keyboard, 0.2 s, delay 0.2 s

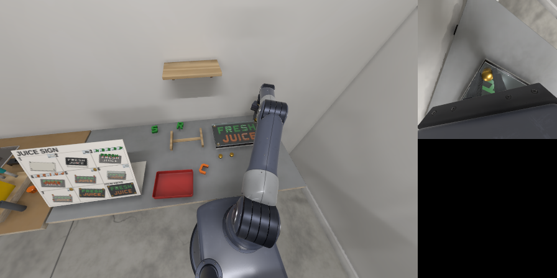R 333 681 707, 1 100 0, 82 -1 -57, 25. Base. Head -8 52. Camera 749, 0 79 61, 100 0 0

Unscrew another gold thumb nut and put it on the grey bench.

> d22 r2 s9 e7 x10
